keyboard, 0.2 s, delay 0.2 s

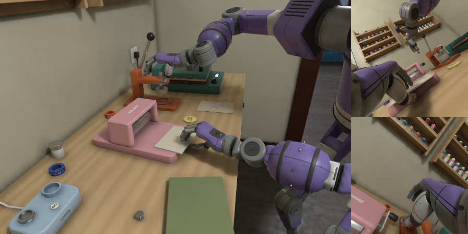R -94 297 892, -53 82 22, -76 -57 31, 49, tips 15 15 124, 21 79 126, 4 79 125, -12 80 122. L 35 450 680, -62 65 44, 52 76 -38, 20, tips 15 -29 124, 21 -64 125, 4 -62 124, -12 -66 122. Camera 1248, -2 47 88, 100 4 0

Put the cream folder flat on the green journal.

R> x1 L> a1 s1 z2
